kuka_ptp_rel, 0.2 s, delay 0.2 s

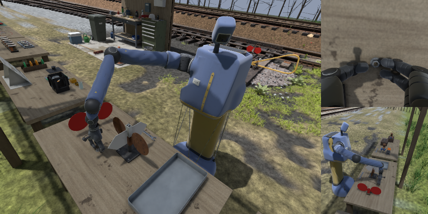R joints 101 35 -124 83 -63 12 -132, 873 -320 21, 0 0 -100, 0 -100 0, 28, tips 0 -26 158, 15 24 160, -15 24 160. Torso joints 624. Base. Camera 1203 503 945, -63 -54 -56, -68 73 6

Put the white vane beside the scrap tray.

PTP_REL {A1 0.97, A2 0.21, A3 0.29, A4 0.39, A5 -0.92, A6 0.52, A7 -0.02}
GRIP(27.7)
